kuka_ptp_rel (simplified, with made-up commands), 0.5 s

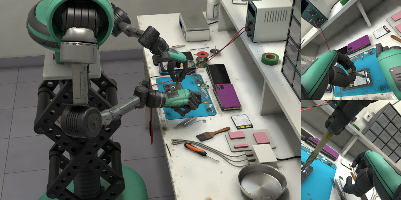R joints -7 32 -49 108 112 50 -86, 399 -94 815, 62 1 -79, 79 2 62, 16, tips 17 25 106, 17 68 107, 6 44 74, -10 41 66, -21 39 60. L joints 25 18 -66 119 -10 -107 78, 349 5 894, 1 3 -100, -96 -28 -2, 5, tips 15 -38 124, 24 -57 125, 6 -58 124, -10 -43 56, -22 -42 51. Torso joints 340. Base. Camera 75 -1509 1888, 9 81 -58, 99 -12 -1

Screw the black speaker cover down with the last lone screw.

L: PTP_REL {A1 -0.09, A2 0.03, A3 -0.05, A4 -0.18, A5 -0.06, A6 0.23, A7 0.08}
L: GRIP(0.0)
L: SET_thumb({thumb_x 0.0, thumb_y -1.0, thumb_z -1.1})
L: SET_index({index_x -0.2, index_y 1.1, index_z -0.3})
L: SET_middle({middle_x 0.1, middle_y 1.1, middle_z -0.2})
